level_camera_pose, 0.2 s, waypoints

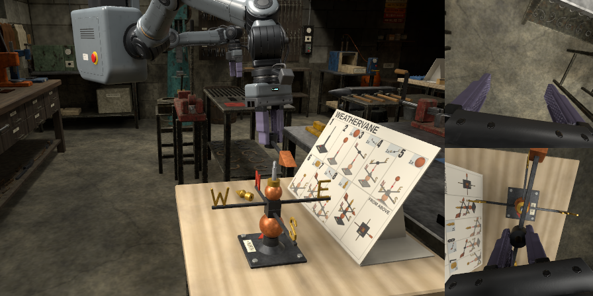R 110 216 762, 8 99 -15, -88 0 -47, 26. L 72 185 1871, 7 100 -3, 28 -5 -96, 94. Base. Camera 480, 0 30 95, 100 -1 0
R527554441508599485412500453026 L518546718507600497528495404094 B500500500

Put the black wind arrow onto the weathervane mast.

R528554438509598485414500449000
